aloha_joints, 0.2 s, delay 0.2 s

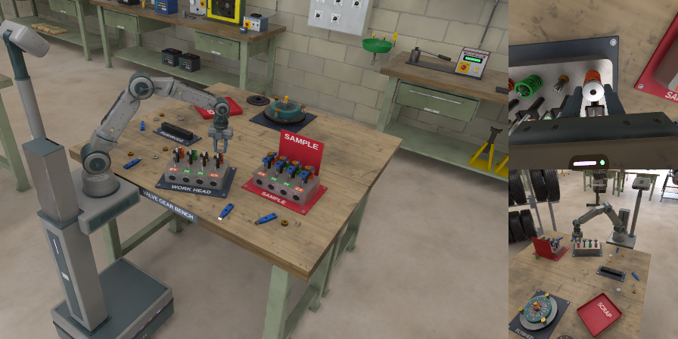R joints 31 31 -13 84 7 66 -68, 489 -356 1116, -1 0 -100, 40 -91 0, 35. Torso joints 589. Base. Camera -781 -1297 2050, 72 42 -55, 54 -84 6
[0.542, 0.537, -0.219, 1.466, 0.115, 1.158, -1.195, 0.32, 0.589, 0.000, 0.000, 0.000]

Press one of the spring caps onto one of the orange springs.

[0.543, 0.542, -0.218, 1.474, 0.116, 1.145, -1.196, 0.21, 0.589, 0.000, 0.000, 0.000]
